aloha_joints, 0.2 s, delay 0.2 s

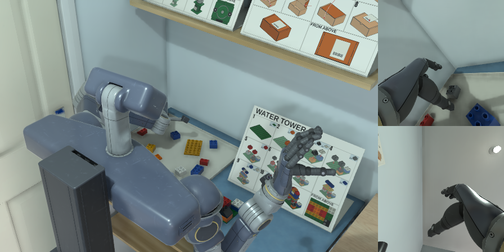R joints 23 20 24 144 33 -13 -50, 294 -414 530, 53 -74 42, -13 41 90, 96, tips 15 -12 123, 21 106 124, 4 106 125, -13 107 122, -28 104 102. L joints 45 86 -124 71 13 -62 119, 662 451 63, 41 40 -82, -59 -57 -57, 96, tips 15 12 123, 24 -101 126, 6 -106 125, -10 -40 66, -21 -39 60. Torso joints 544. Base. Camera -584 -744 1229, 62 53 -58, 65 -76 1
[0.793, 1.508, -2.165, 1.241, 0.223, -1.086, 2.071, 1.00, 0.015, 0.012, 0.123, 0.024, -0.101, 0.126, 0.006, -0.106, 0.125, -0.010, -0.040, 0.066, -0.021, -0.039, 0.060, 0.398, 0.342, 0.419, 2.508, 0.575, -0.224, -0.869, 1.00, 0.015, -0.012, 0.123, 0.021, 0.106, 0.124, 0.004, 0.106, 0.125, -0.013, 0.107, 0.122, -0.028, 0.104, 0.102, 0.544, 0.000, 0.000, 0.000]

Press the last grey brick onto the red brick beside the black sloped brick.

[0.805, 1.519, -2.162, 1.252, 0.233, -1.064, 2.058, 0.83, 0.015, 0.000, 0.125, 0.024, -0.092, 0.126, 0.006, -0.094, 0.125, -0.010, -0.040, 0.066, -0.021, -0.039, 0.060, 0.398, 0.342, 0.419, 2.508, 0.575, -0.225, -0.869, 1.00, 0.015, -0.012, 0.123, 0.021, 0.106, 0.124, 0.004, 0.106, 0.125, -0.013, 0.107, 0.122, -0.028, 0.104, 0.102, 0.544, 0.000, 0.000, 0.000]
